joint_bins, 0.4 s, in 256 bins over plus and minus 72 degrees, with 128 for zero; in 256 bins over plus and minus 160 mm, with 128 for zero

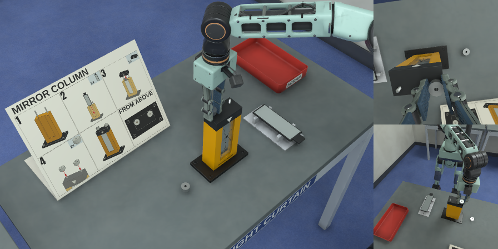R joints 5 56 50 58 -40 81 -150, 641 182 241, 0 -1 -100, -10 100 -1, 24. Torso joints 359. Base. Camera 85 799 1128, 48 -45 -75, -69 -73 0

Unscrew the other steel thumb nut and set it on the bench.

128 128 128 127 128 129 128 0 128 128 128 128
